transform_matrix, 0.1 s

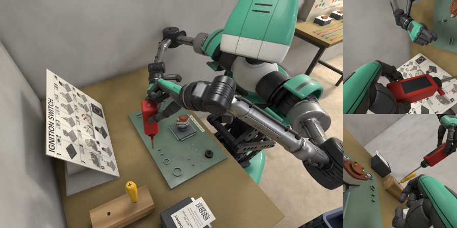R 512 -72 111, 45 40 -80, 21 82 53, 2, tips 17 34 107, 18 59 108, 6 43 74, -10 40 66, -21 39 59. L 593 78 328, 72 -27 -64, 36 93 2, 36, tips 16 -21 124, 24 -72 126, 6 -72 125, -10 -43 56, -22 -42 51. Base. Camera 735 439 745, -34 -58 -74, -87 50 0
right matrix: -0.870 0.211 0.446 0.512 0.405 0.822 0.400 -0.072 -0.282 0.529 -0.801 0.111; gripper: 0.002; thumb: 0.017 0.034 0.107; index: 0.018 0.059 0.108; middle: 0.006 0.043 0.074; ring: -0.010 0.040 0.066; little: -0.021 0.039 0.059
left matrix: -0.590 0.362 0.722 0.593 0.242 0.932 -0.269 0.078 -0.770 0.016 -0.638 0.328; gripper: 0.036; thumb: 0.016 -0.021 0.124; index: 0.024 -0.072 0.126; middle: 0.006 -0.072 0.125; ring: -0.010 -0.043 0.056; little: -0.022 -0.042 0.051
base: 0.000 0.000 0.000

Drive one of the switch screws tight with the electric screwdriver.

right matrix: -0.870 0.211 0.446 0.512 0.405 0.822 0.400 -0.073 -0.282 0.529 -0.801 0.111; ring: -0.010 0.040 0.067; little: -0.021 0.039 0.060
left matrix: -0.572 0.434 0.696 0.541 0.283 0.901 -0.329 0.052 -0.770 0.009 -0.638 0.325; gripper: 0.021; thumb: 0.018 -0.056 0.111; index: 0.022 -0.052 0.120; middle: 0.005 -0.056 0.119; ring: -0.010 -0.044 0.055
